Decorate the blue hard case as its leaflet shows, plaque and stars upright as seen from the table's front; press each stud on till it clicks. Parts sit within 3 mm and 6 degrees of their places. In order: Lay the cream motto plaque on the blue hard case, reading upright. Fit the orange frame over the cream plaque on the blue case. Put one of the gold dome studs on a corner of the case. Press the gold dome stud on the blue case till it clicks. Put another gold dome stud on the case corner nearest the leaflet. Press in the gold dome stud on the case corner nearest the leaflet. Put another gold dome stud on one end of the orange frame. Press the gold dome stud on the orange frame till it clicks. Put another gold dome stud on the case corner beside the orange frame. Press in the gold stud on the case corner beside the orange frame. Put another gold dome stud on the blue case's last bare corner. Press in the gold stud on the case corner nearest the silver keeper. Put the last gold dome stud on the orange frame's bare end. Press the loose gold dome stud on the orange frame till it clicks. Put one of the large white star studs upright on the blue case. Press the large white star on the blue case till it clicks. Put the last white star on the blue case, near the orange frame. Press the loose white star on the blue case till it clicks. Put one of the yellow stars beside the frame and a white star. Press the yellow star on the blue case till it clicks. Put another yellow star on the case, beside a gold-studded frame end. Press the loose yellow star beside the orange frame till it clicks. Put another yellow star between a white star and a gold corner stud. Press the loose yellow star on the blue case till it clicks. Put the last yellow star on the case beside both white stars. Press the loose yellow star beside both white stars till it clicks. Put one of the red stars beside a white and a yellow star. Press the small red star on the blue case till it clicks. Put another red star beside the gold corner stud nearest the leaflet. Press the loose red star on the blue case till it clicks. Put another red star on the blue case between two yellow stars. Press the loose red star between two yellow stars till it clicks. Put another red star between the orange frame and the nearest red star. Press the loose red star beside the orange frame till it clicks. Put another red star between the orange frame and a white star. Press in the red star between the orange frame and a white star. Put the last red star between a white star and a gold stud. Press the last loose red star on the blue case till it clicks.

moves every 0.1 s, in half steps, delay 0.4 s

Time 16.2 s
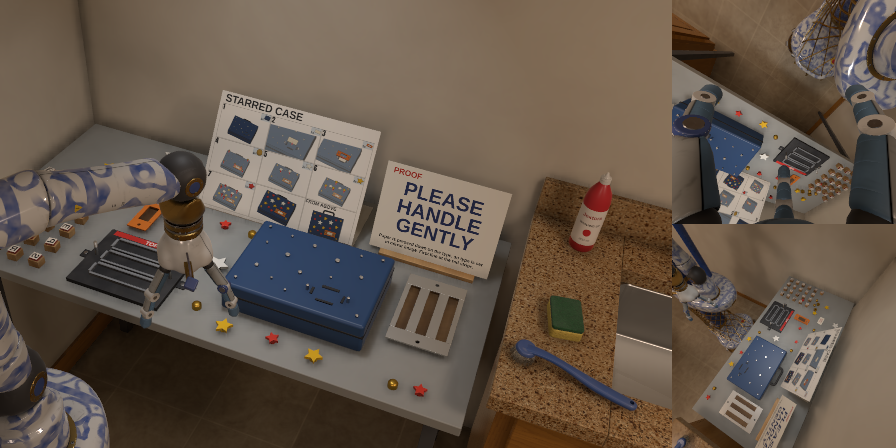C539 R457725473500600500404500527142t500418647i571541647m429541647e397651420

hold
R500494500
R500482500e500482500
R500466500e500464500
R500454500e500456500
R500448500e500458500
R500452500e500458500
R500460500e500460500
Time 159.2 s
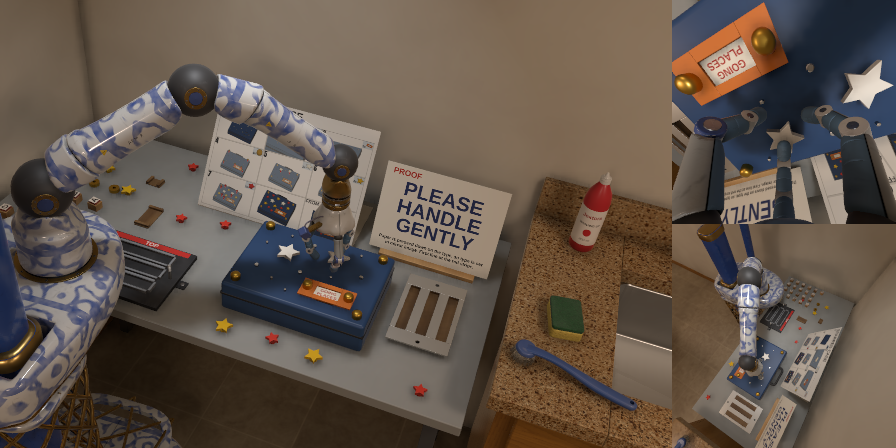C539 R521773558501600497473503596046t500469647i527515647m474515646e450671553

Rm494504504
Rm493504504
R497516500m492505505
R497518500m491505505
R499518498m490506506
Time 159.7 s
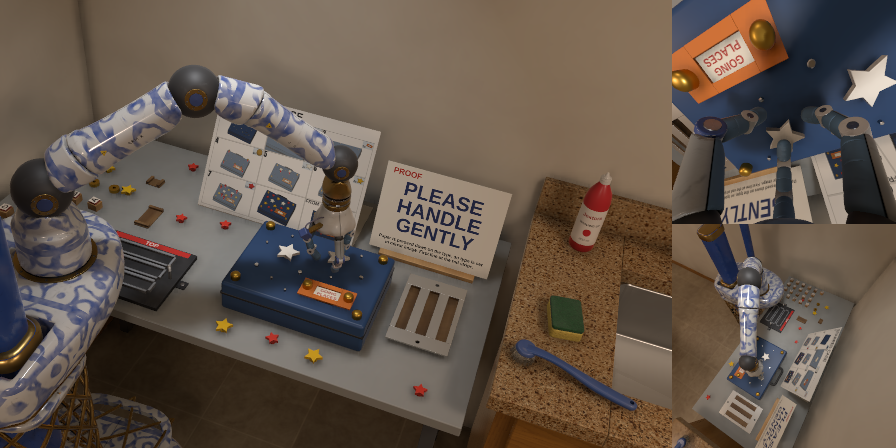C539 R522773559502600498473502596044t500469647i527515647m477514644e450671553

Rm489506506
Rm488507506
Rm487507506
Rm486507506
R500504500t500501500i499500500m496502503
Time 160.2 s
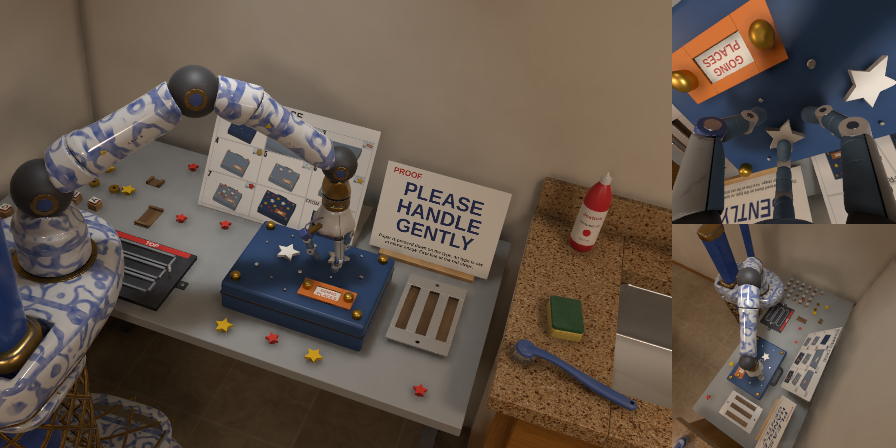C539 R522773559502600498473502596044t500469647i527515647m477514644e450672553

R500476497t500505498i494497498m502499500
R509458478500502503500m503498499
R515460446503506500500t500505499m506497498
R519476413504508499500t500502500
R521492391507512500500t500498501i502501501m499500500e515500446
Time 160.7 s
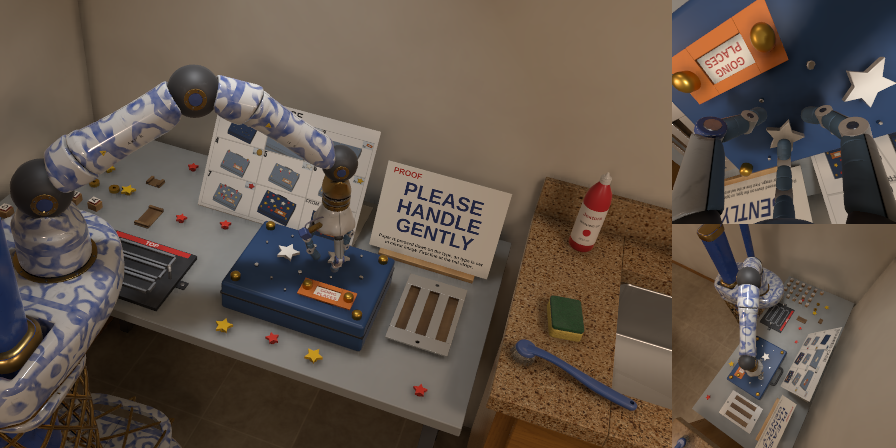C539 R522772558501600498473502596045t500469647i527515647m475515647e450671553

R511500379508514501500t500501500i497499500m502498499
R490502377510516500500t500499501i501501502m497501501
R473508385510516500500
R462518401508514501500i502501501
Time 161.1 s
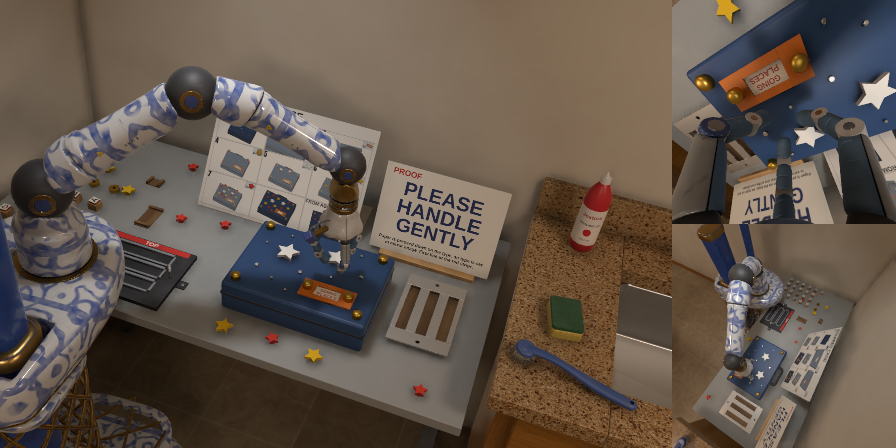C539 R525766544501600500478500598034t500475645i522512645m480512645e450668546

R462540421508512501500
R471566442507510500500
R481580464506508501500
R490578483504508502500
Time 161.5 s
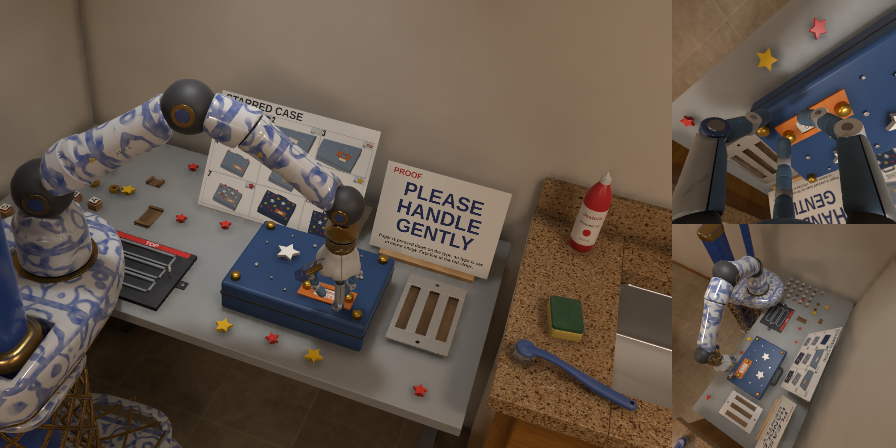C539 R522767519501600508490492599036t500473646i523513647m478513646e451667531

R495564494
R499546498
R500528500
hold
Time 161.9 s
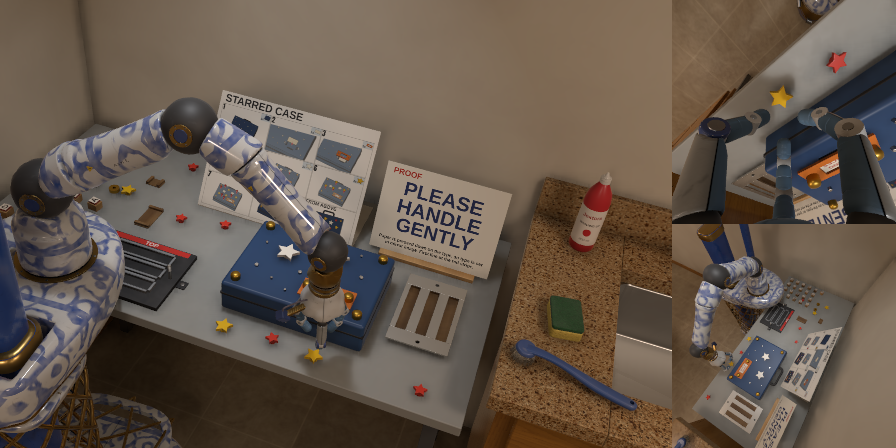C539 R516782508501599513497487599037t500473646i523514647m477513646e453670521

hold
hold
hold
R495502496500502500500
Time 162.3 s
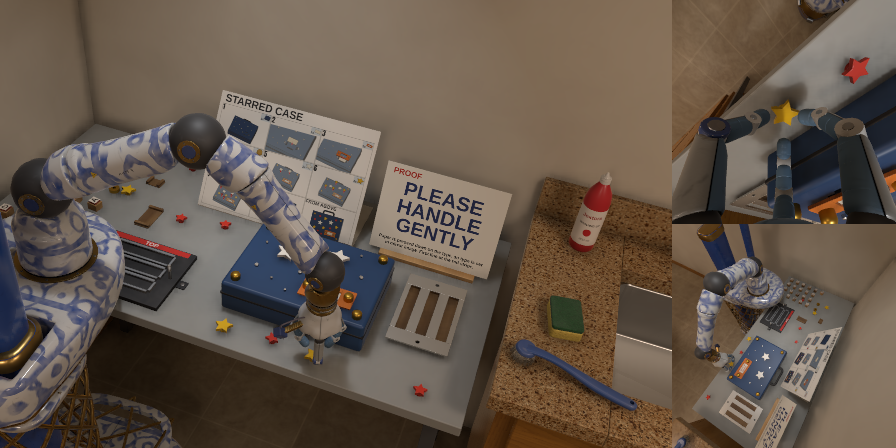C539 R516791507501599513498487599038t500473646i523514647m477513646e456676519

R490506493
R494514495
R499518498
R500518500
R500516500
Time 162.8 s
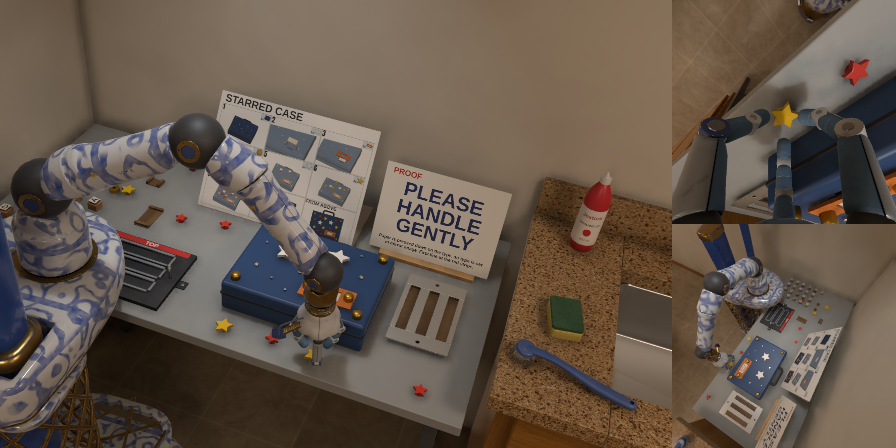C539 R515791507502599513499487599038t500473646i523514647m477513646e456676519

hold
R500502500
hold
hold
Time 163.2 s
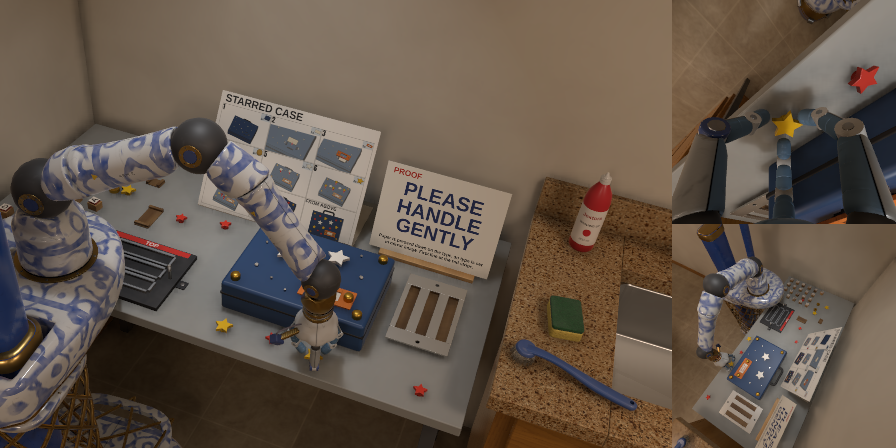C539 R514795506501599513499487599038t500473646i523514647m477513646e457678518

Rt500503500i498499500m502499500
Rt500505500i496497500m504498500
hold
Rt500505500i496497500m504498500
Rt500505500i496498500m504498500
Rt500501500i495498500m504498500
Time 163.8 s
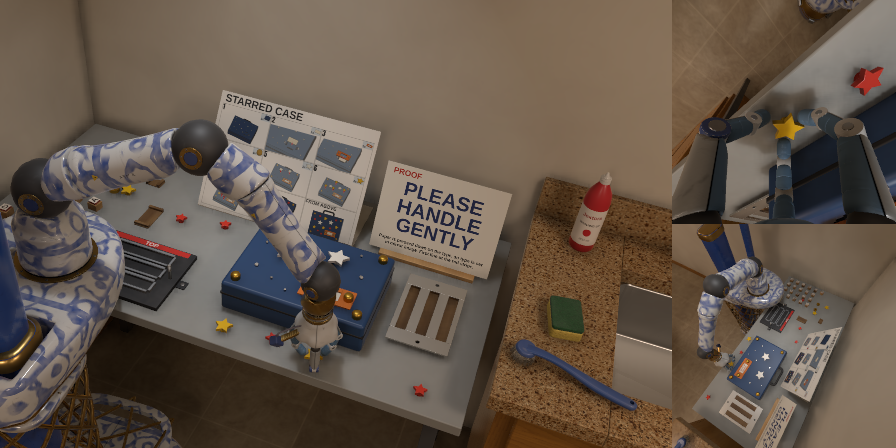C539 R514796506502599513499487599036t500475646i522513647m478513646e457679518

Rt500502499i496498499m503498499
Rt500503498i495497497m505497497
Rt500504498
hold
Ri496498498m504498498
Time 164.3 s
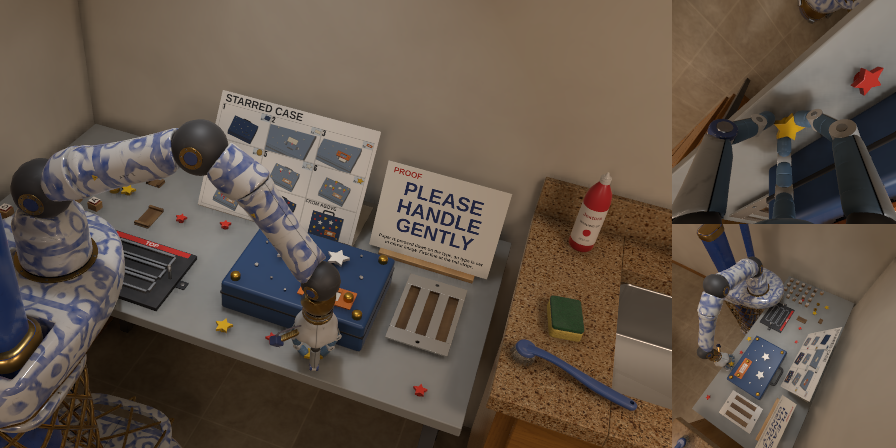C539 R514796506502599513499487599027t500479647i519511647m481511647e457679518

hold
hold
R500476503
R499450506
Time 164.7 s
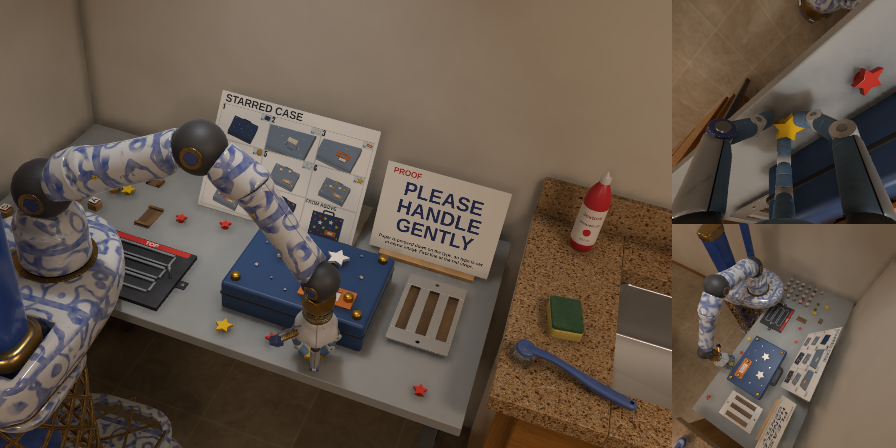C539 R514796506502599513499487599026t500479646i518510646m482511646e457679518

R499422508499494498500
R501402514497490500500e469446526
R505396529498488501500e469450536
R508406547497488502500e474458535
R512436569497488502500e483474538
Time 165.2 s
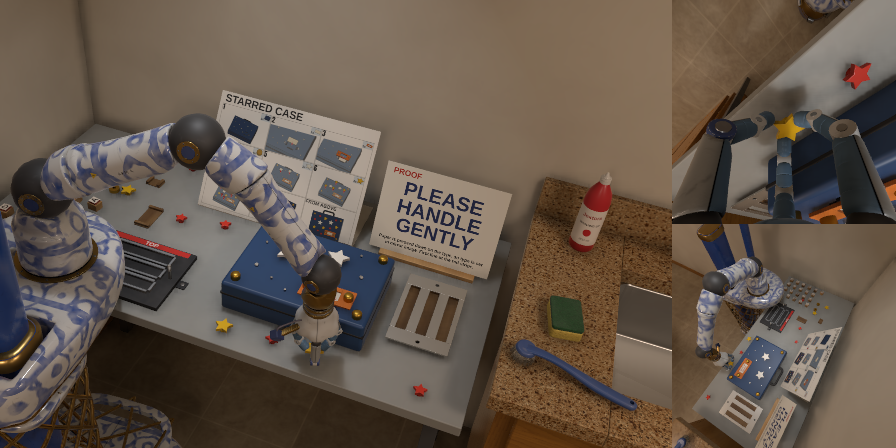C539 R514790507502599513499487599026t500479646i518510646m482511646e456675519

R520466590498486501500m503497499e497494545
R537486602498484501500
R554494607497484502500
R571500597496486501500
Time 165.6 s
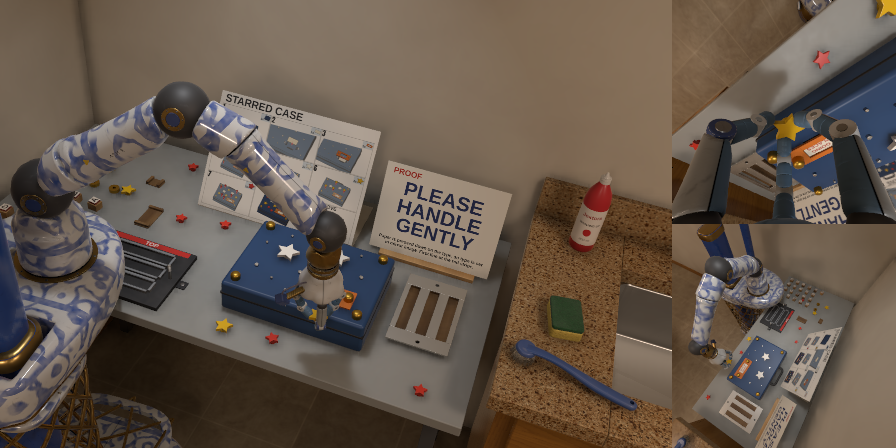C539 R515769513501599511491489599026t500479646i518510646m482511646e449664526

R579504578497488500500i497497499
R568516556500492500500
R552530539502494499500
R530534520
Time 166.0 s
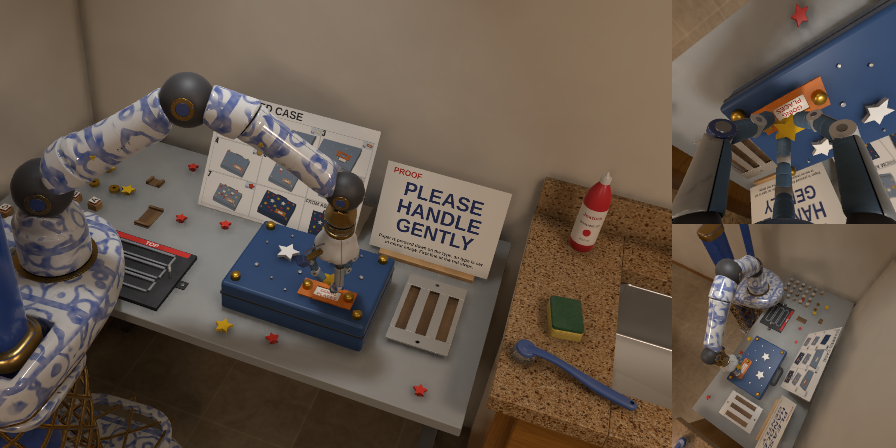C539 R523764534499600509480491597026t500479646i518511646m481511646e451667536

R512532506
R503518500
hold
hold
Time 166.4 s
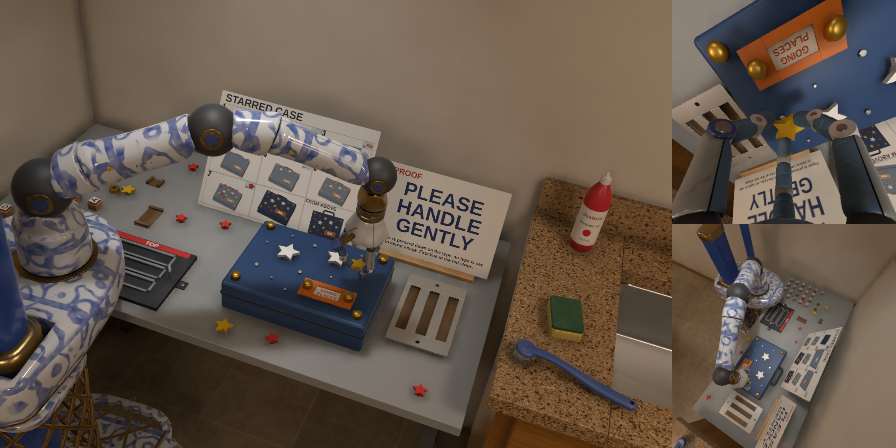C539 R538767548497600507473492596026t500479646i518510646m481511646e461686541

R500504497502500496500
R500510497502500493500
R499510498
R500508500
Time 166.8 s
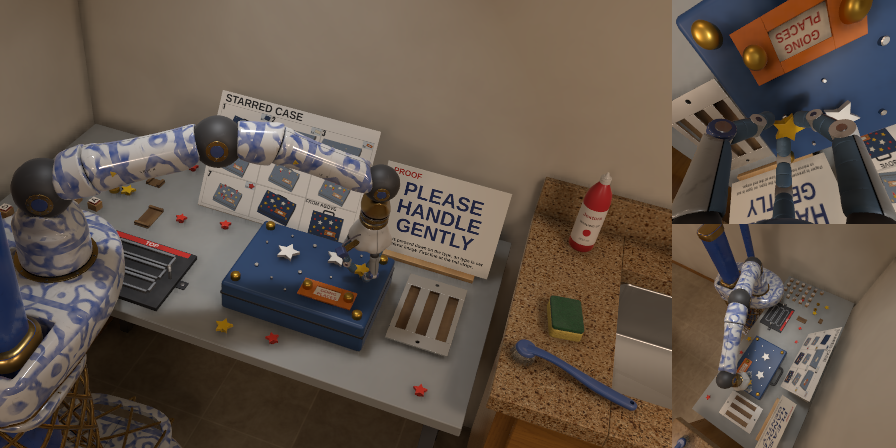C539 R539772549498600508472492596026t500479646i518510646m481511646e462690541

R500508500
R500508500
hold
hold
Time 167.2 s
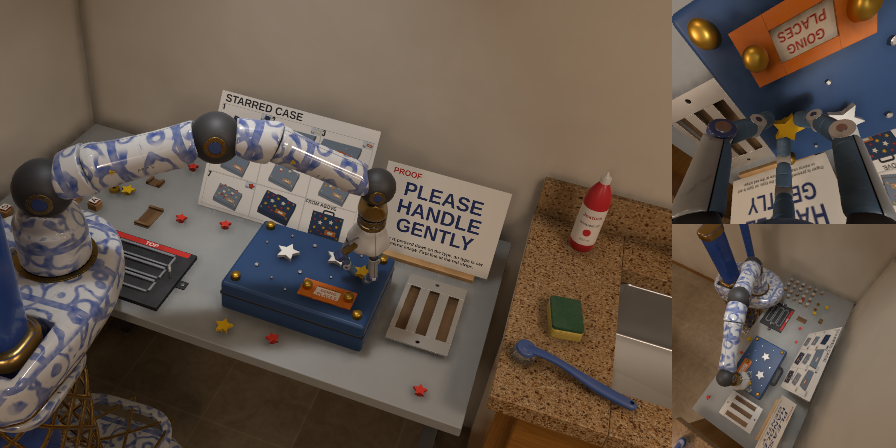C539 R540773549501600509472492596026t500479646i518510646m481511646e461688541

hold
Rt500502499i498498499m502499499
Rt500499500i499500500m500499500
Ri501501500m499500500
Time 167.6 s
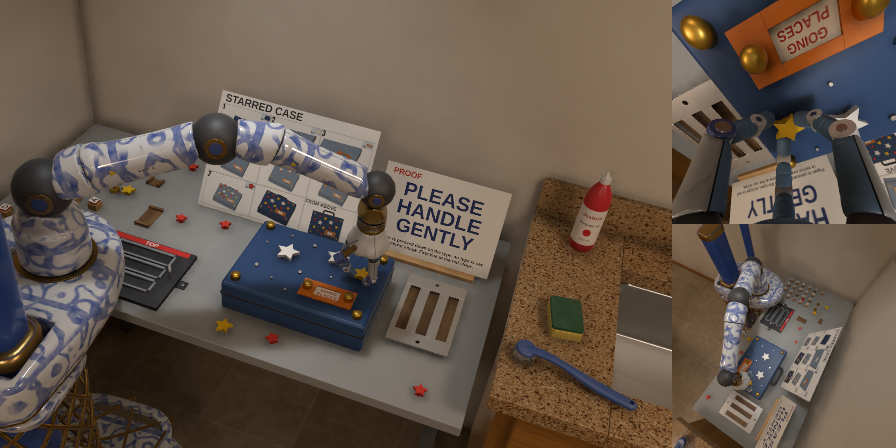C539 R540775549501600509472492596026t500479646i518510646m481511646e461688541

Rt500498500i502501500m498501500
Rt500498500i502501500m498501500
Rt500497500i503501500m497502500
Rt500497500i504502500
Rt500497500i503502500
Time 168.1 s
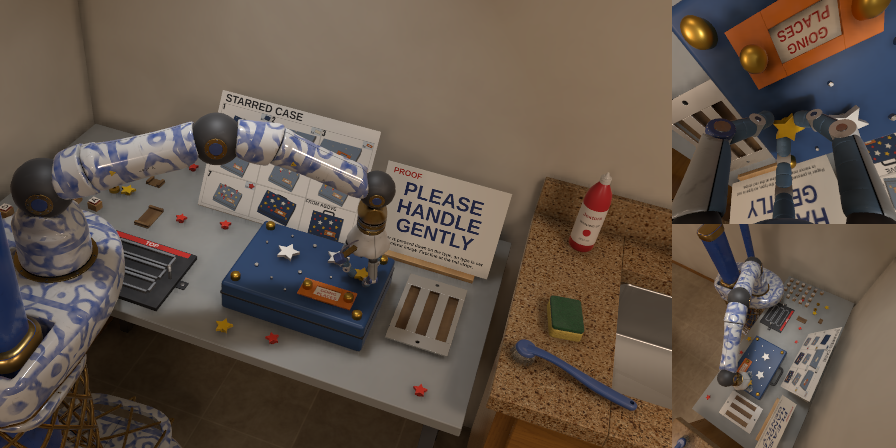C539 R540775549501600509472492596028t500478647i519511647m481511646e461688541

Rm499501500
hold
hold
hold
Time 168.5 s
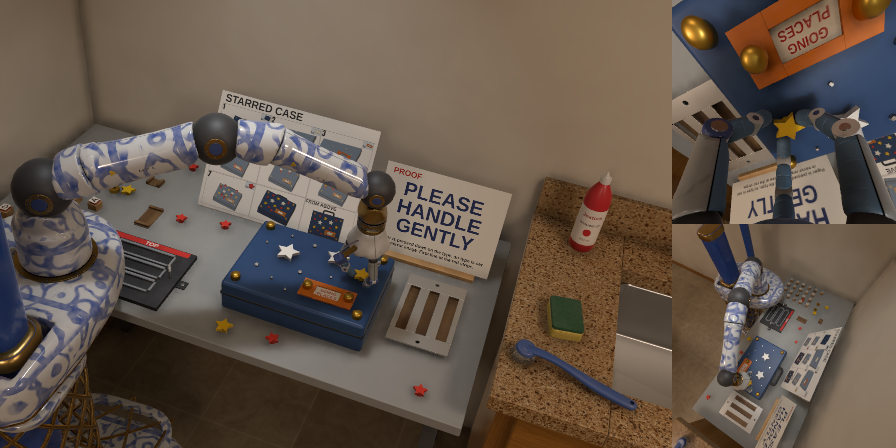C539 R540775549501600509472492596034t500475647i522512647m478512646e461688541

R500492500
R500480500
R494476495
R482482489
R476494485
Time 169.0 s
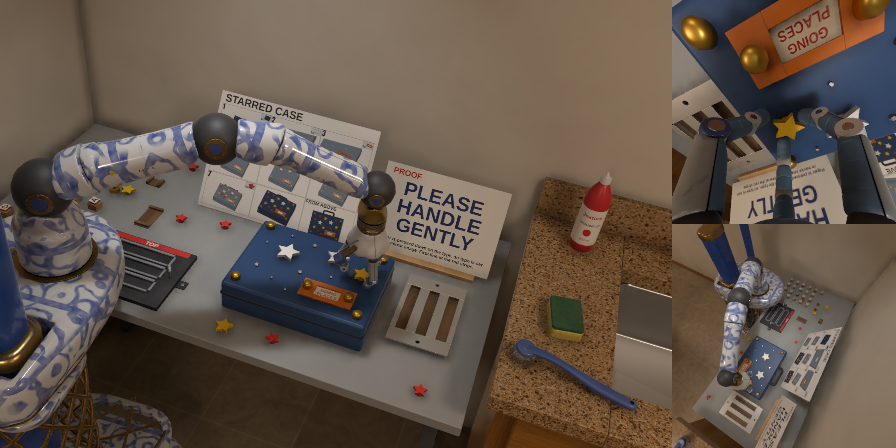C539 R540775549501600509472492596038t500473647i523513647m477513647e461688541

R480506487
R490514493
R496518498
R501516502
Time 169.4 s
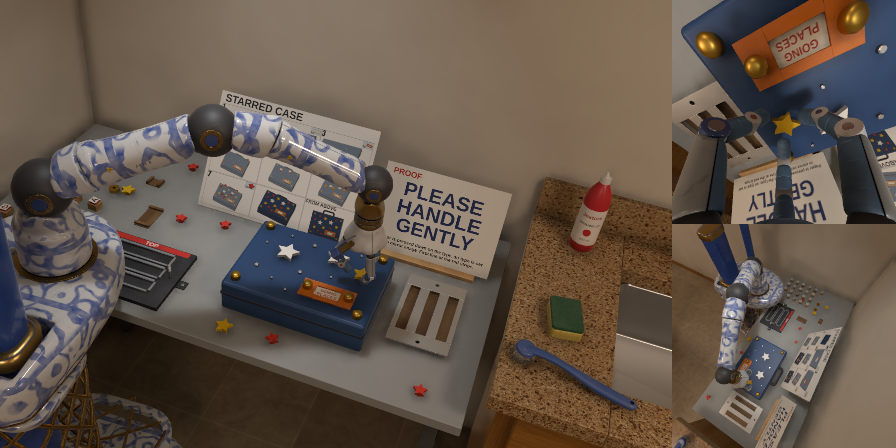C539 R537771547501600509472492596038t500473647i523513647m477513647e460684540

R502518503
R502520503
R498518501m497501503
Rm496502504
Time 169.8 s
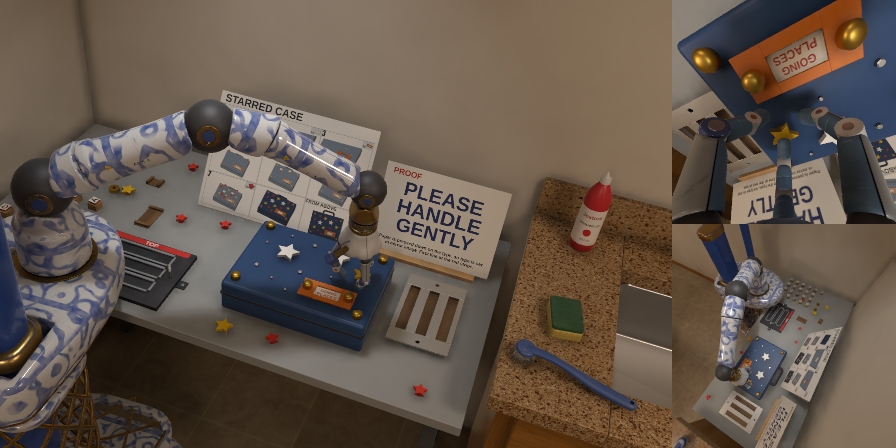C539 R535773546502600509472492596037t500473647i523513647m478513646e459681540

Rm495502504
Rm494503505
hold
R494500499m493503505
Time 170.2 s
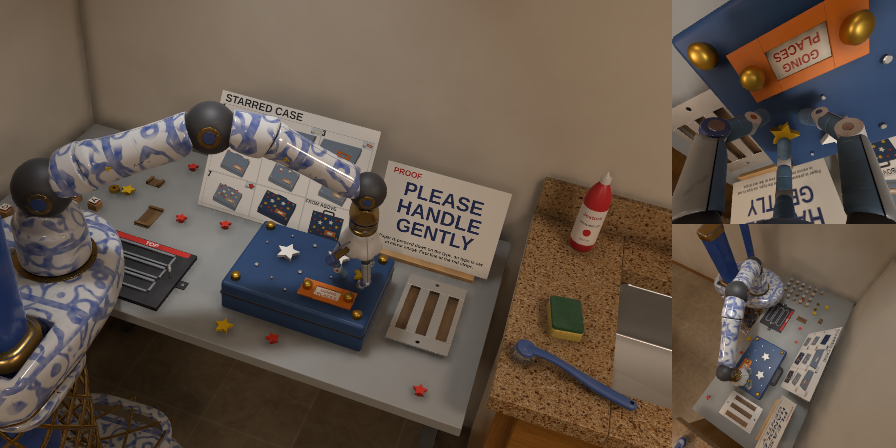C539 R536774546502600510472492596036t500473647i523513647m480512644e459682540

R492476499498502504500m492503505
R474462495498510504500m493503504
R440462483498518504500m500500499
R411472472498530504500m504499498
R391482465496542505500m504499497
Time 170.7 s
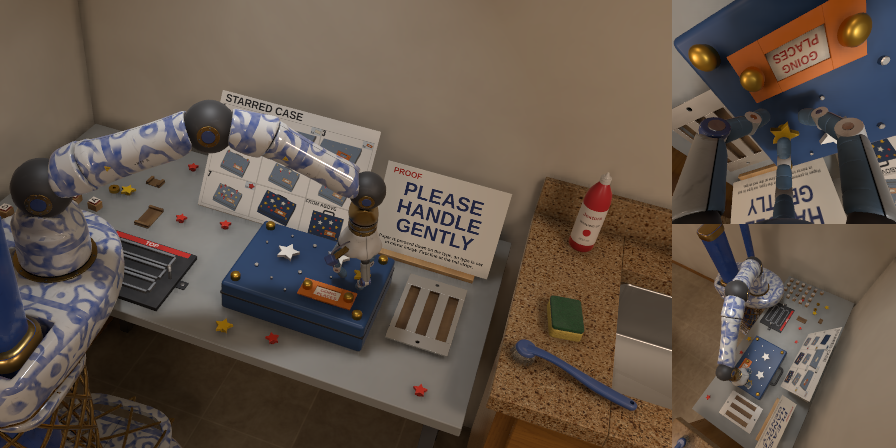C539 R535774546502600509472492596037t500473647i523513647m478512646e459681540

R380490461495550506500e430420513
R374496460495554506500
R377504460495556506500
R377512460495558506500
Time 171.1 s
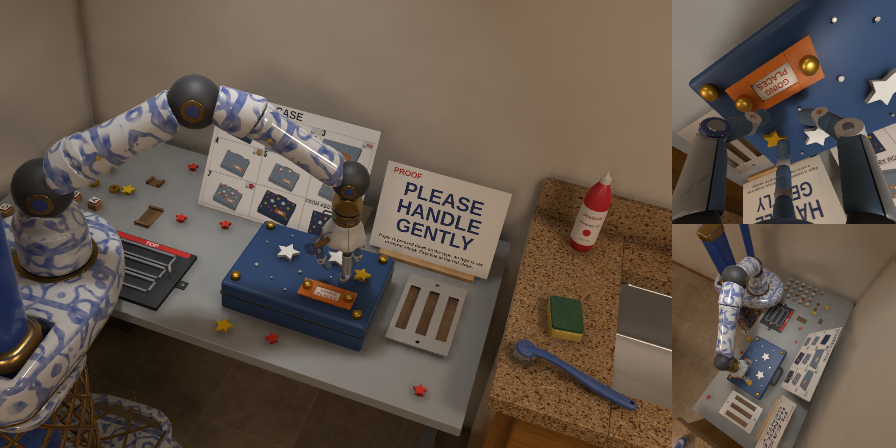C539 R523767542502600508486492599040t500473647i523513647m474514648e450667540

R381524462495556506500
R388538462494552505500
R406552468495544504500
R430562478497536502500
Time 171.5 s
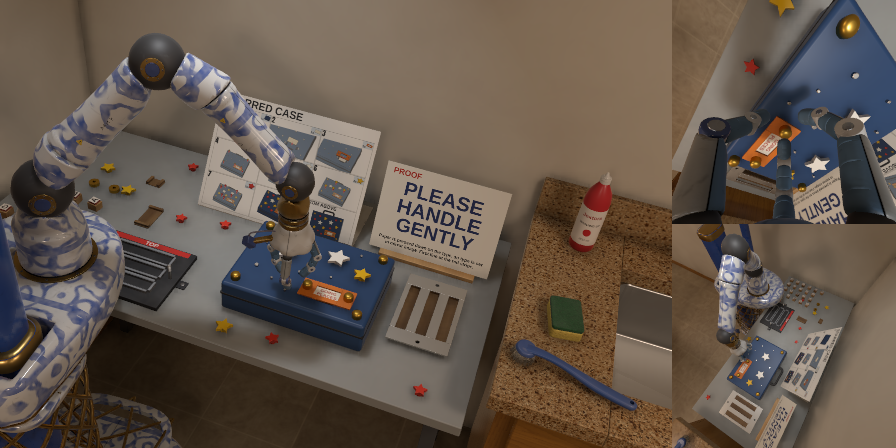C539 R496766534502600505526495596038t500473647i523513647m476514646e435651541

R454568485497528502500
R474566492497520502500
R485558496498512501500
R493544498
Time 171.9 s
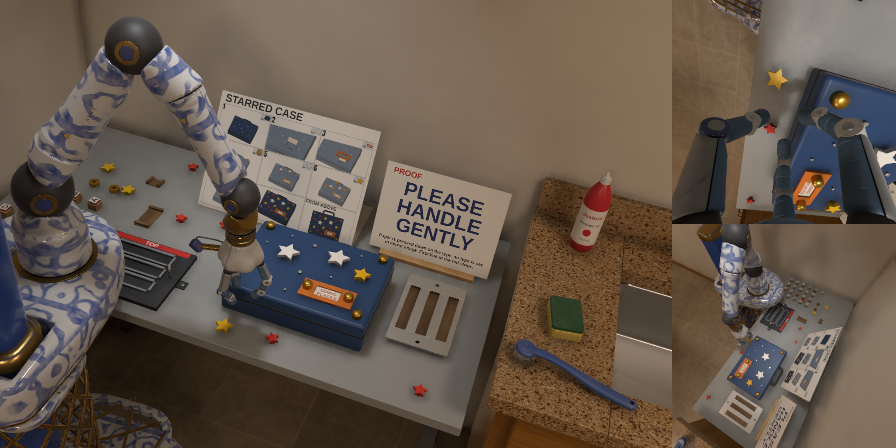C539 R472774526501600502561498579038t500473647i523513647m476514646e428645541

R499526498
R500510500
hold
hold
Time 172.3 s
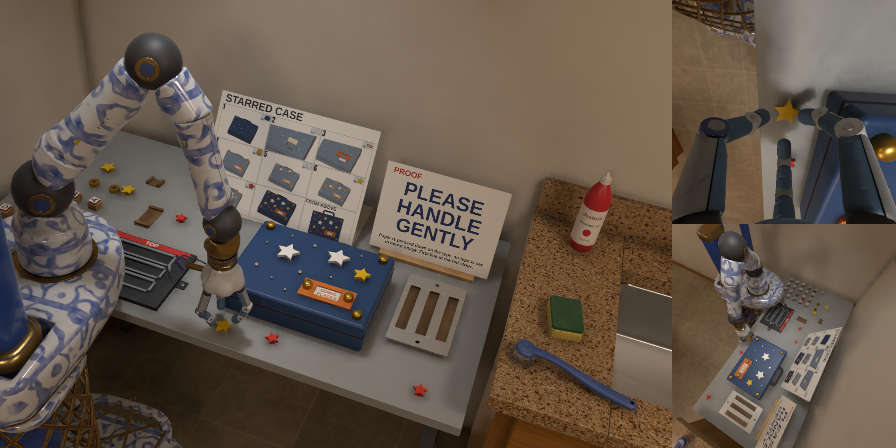C539 R465789524500600500573500568038t500473647i523513647m476514646e437651539

hold
R500510503500502500500
R498518504
R500518503
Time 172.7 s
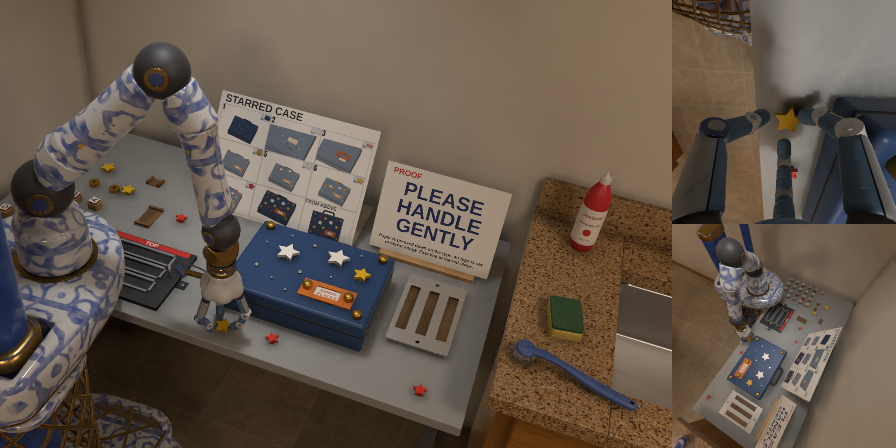C539 R465792524500600500573500568038t500473647i523513647m476514646e439654537

R500514500
R500508500
hold
hold
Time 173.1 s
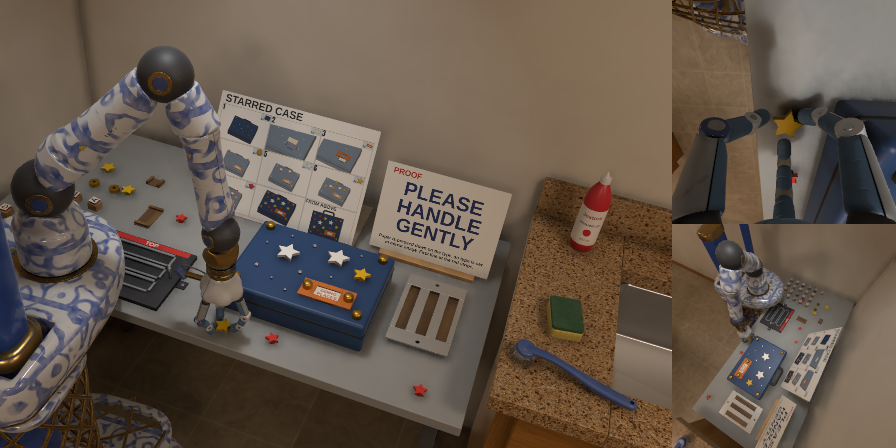C539 R465795524500600500574500568038t500473647i523513647m476514646e441655537

Rt500503500i497499500m502499500
Rt500505500i495497500m504498500
Rt500505500
Rt500505500i495497500m504497500
Rt500505500i495497500m504497500
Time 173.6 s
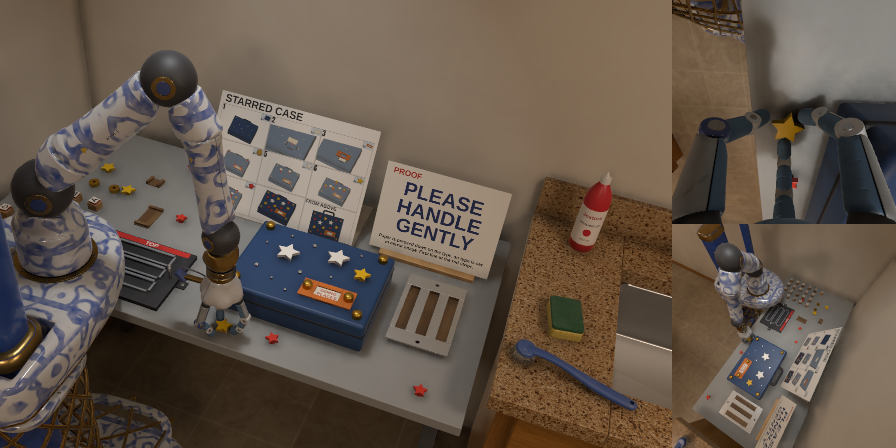C539 R465796524500600500574500568038t500473647i523513647m476514646e442656536

Rt500505500i495497500m504497500
Rt500502499i497498498m502499499
Rt500504498i494497497m505497498
Rm505497497
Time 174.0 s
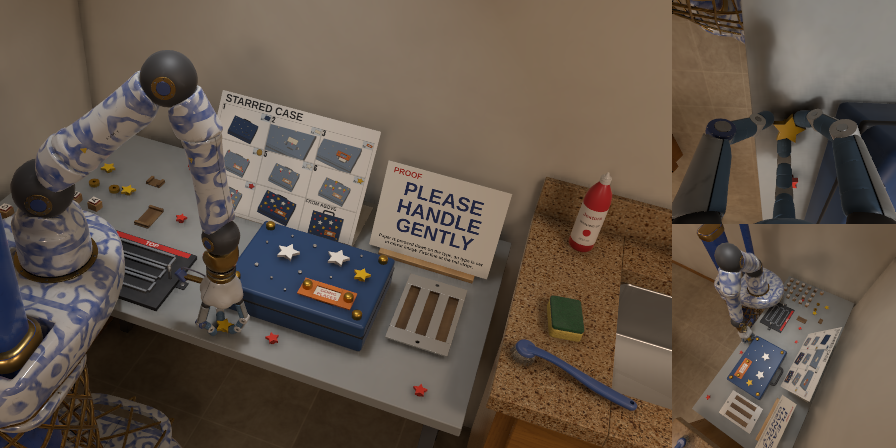C539 R465796524500600500574500568028t500479647i518511647m480512647e442656536

Ri495497498
hold
hold
R500476503500504500500
R502452503500510500500
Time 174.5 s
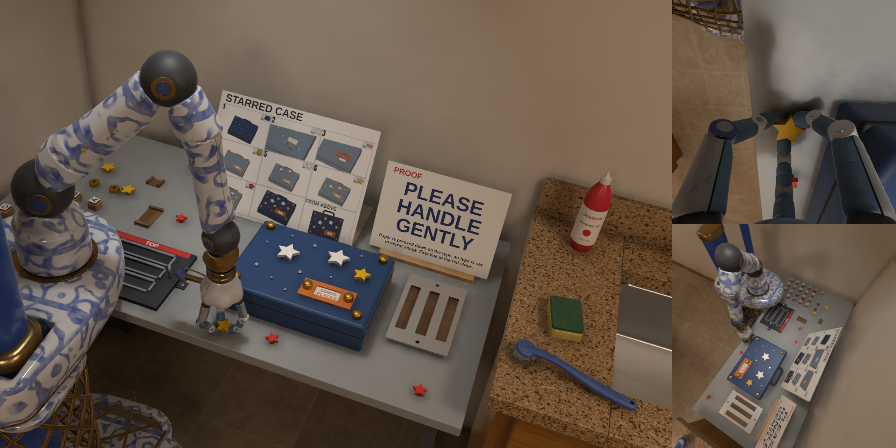C539 R465796524500600500574500568026t500480647i517510647m481511647e442656536

R505438504500522500500
R511432504501534502500
R524426505500546503500e452474549
R542426509498556501500
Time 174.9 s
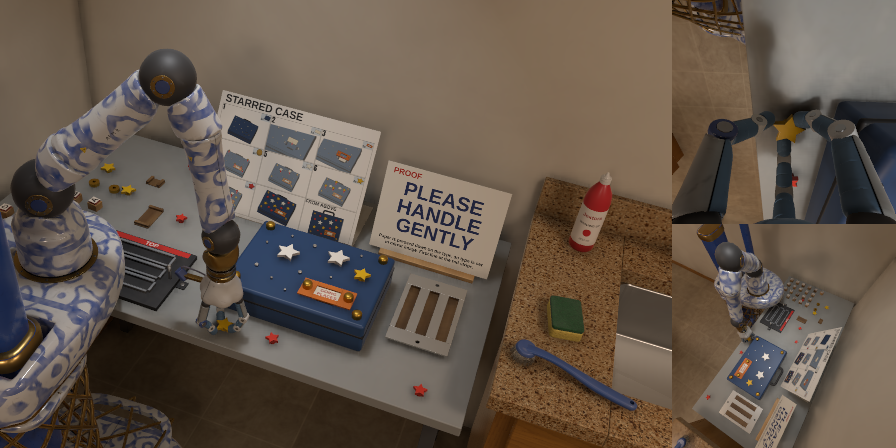C539 R465794524500600500574500567026t500480647i517510647m481511646e440655537

R568442516498566501500
R588460524500576503500
R599474541500582503500
R596482558498582501500
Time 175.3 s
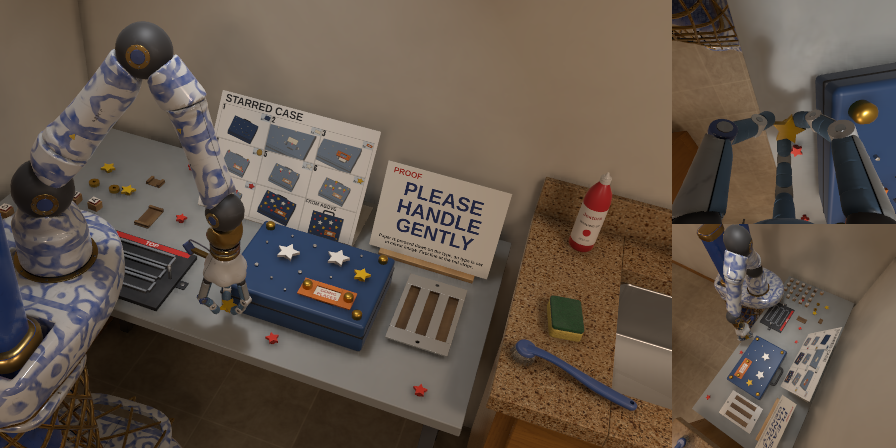C539 R467779525500600501589500547026t500480647i517510647m481511646e430647545

R583486573498578501500
R570490582500572500500
R555504579499556498500
R540520563499536498500t500504498i496496498m503497499
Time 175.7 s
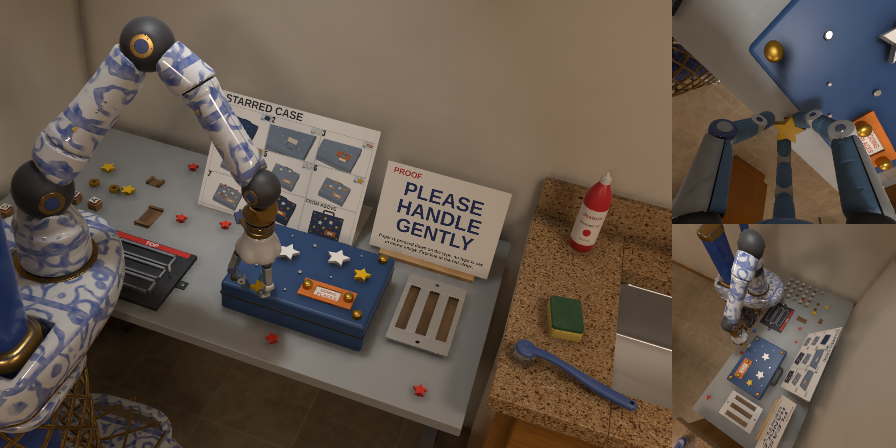C539 R485769531499600501600501492026t500480647i517510647m481511646e431652556

R522530536502518499500
R507532512
R501520502
hold
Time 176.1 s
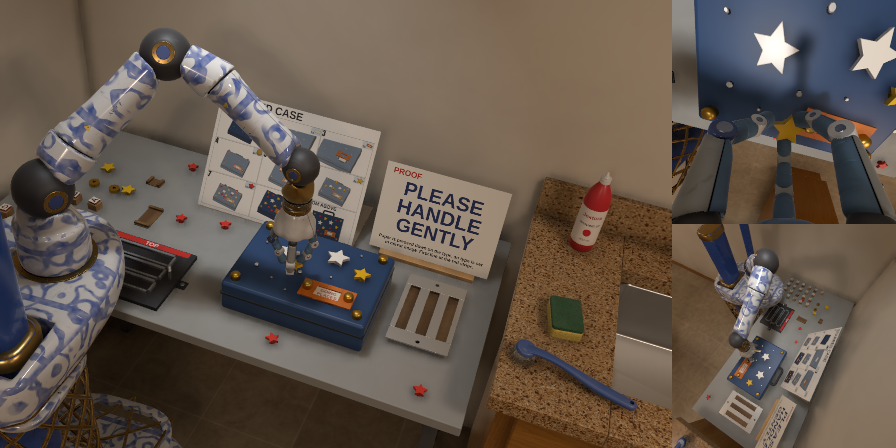C539 R501767547498600500582502443026t500480647i517510647m481511646e435663568

hold
hold
R501500502499502498500e497504510
R501502504498504497500
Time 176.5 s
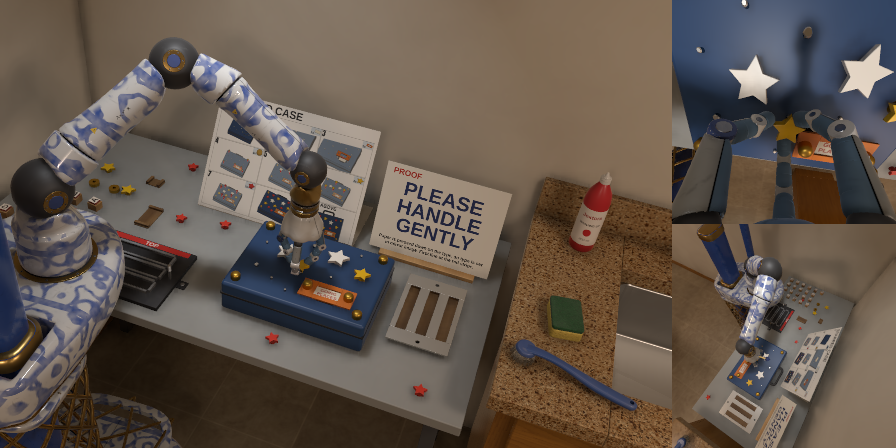C539 R504773552498600501578502437026t500479647i518510647m481511646e438668571

R501504504
R500504500
R500506500
R498506501
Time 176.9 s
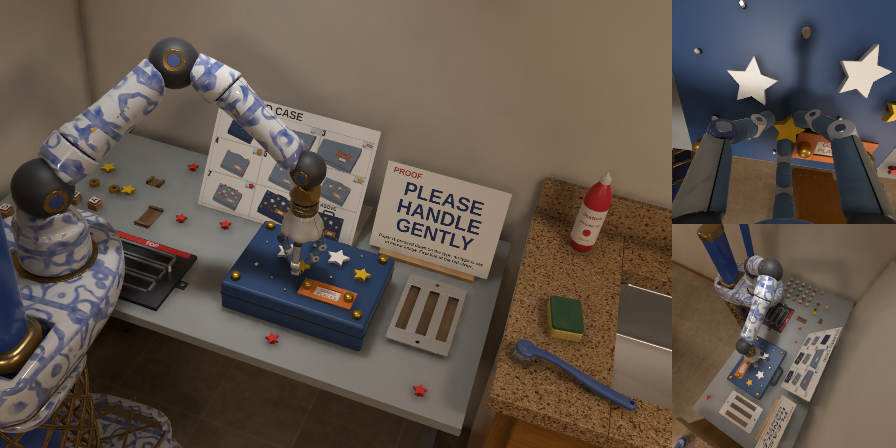C539 R504773552499600500577501436026t500479647i518510647m481511646e438668572

R498506501
R500508500
hold
hold
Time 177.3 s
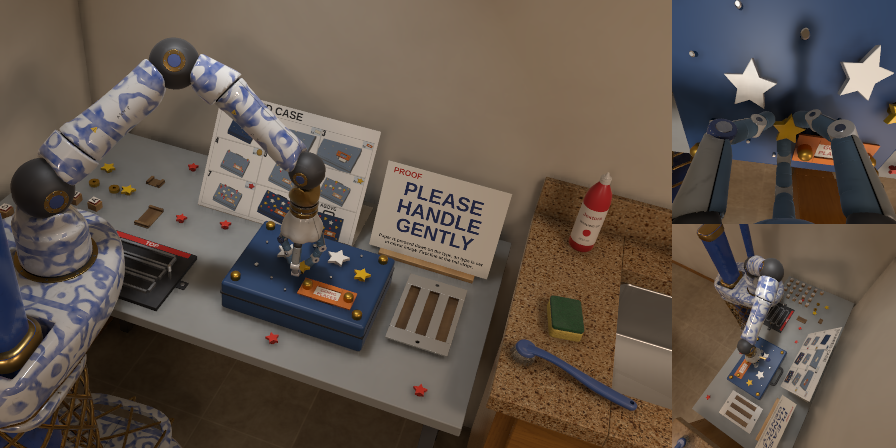C539 R504774553500600500577500436026t500479647i518510647m481511646e438669572

hold
Rt500502499i498498499m502499499
Rt500499500i499500500m501500500
Ri501501500m499501500
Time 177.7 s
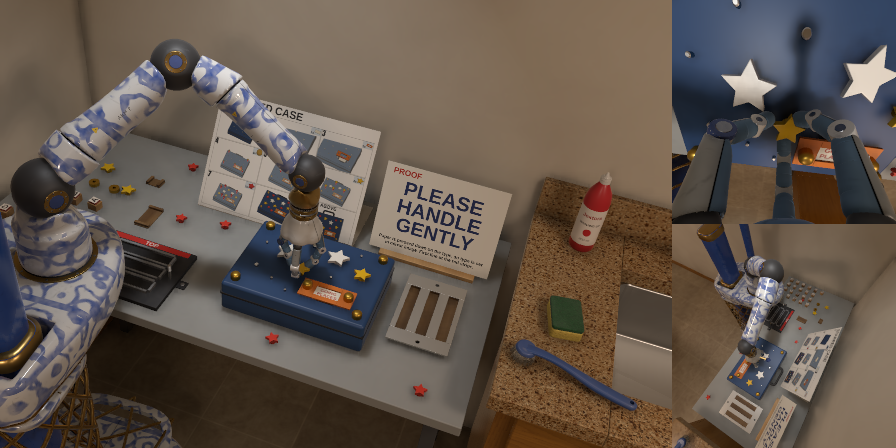C539 R504775553500600500577500436026t500479647i518510647m481511646e438669573

Rt500499500i502501500m498501500
Rt500498500i502501500m498501500
Rt500497500i503501500m497501500
Rt500496500i505503500m497502500
Ri504502500m498501500
Rt500497500
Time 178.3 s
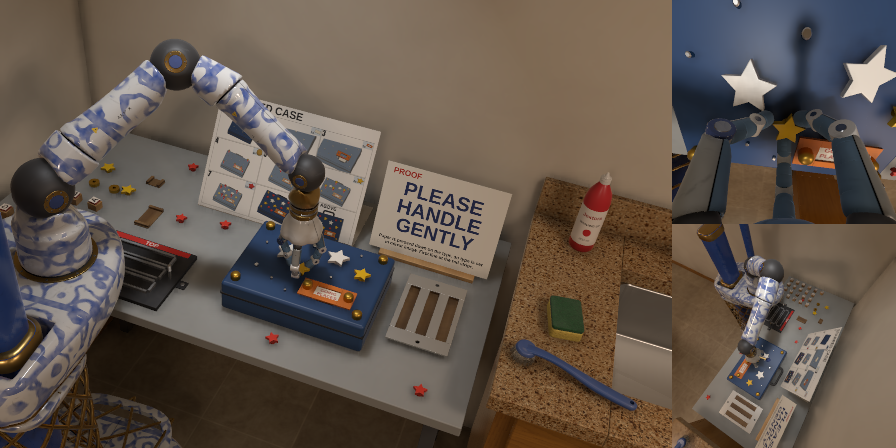C539 R504775553500600500577500436029t500478647i519511647m480512647e438669573

hold
hold
Rt500498500
R500492500
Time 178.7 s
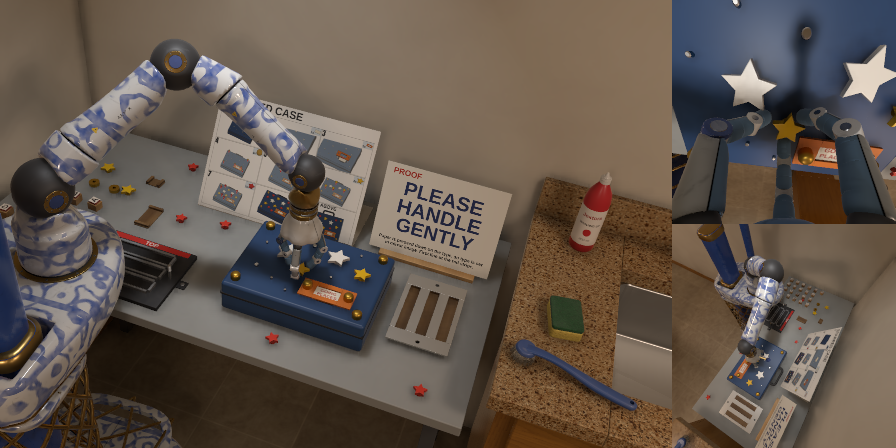C539 R504775553500600500577500436036t500475647i523513647m477513647e438669573

R500478500
R492474496
R482482489t500501500
R478492484
R482502486
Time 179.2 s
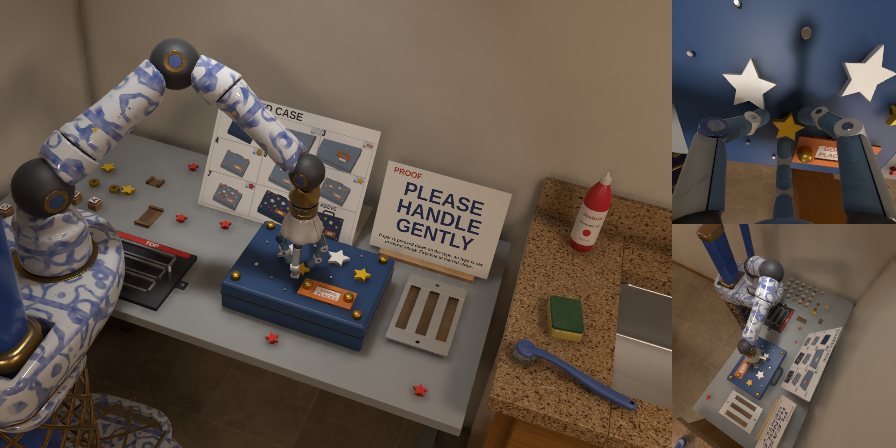C539 R504774553500600500577500436038t500472646i524513647m477513647e438669572

R488510491
R496514498
R501516502
R503518500
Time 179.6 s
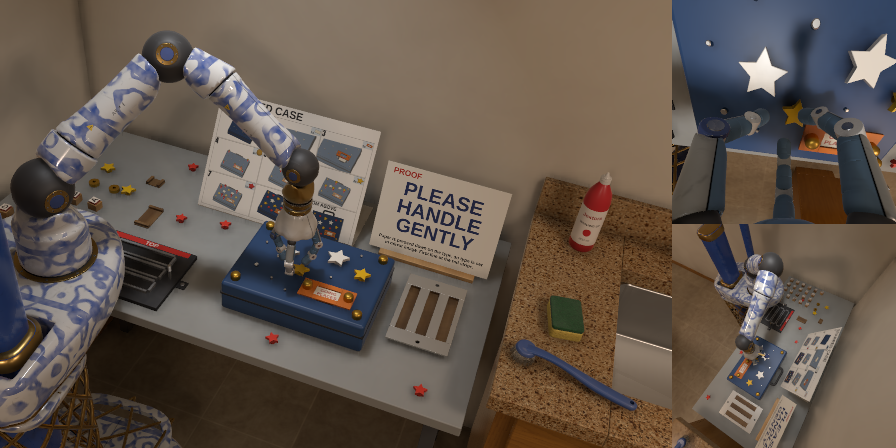C539 R500771550500600500577500436038t500473646i524513647m477513647e435665571

R503518500i501501501
Ri502502502
Ri503503503
R497514500i504504504
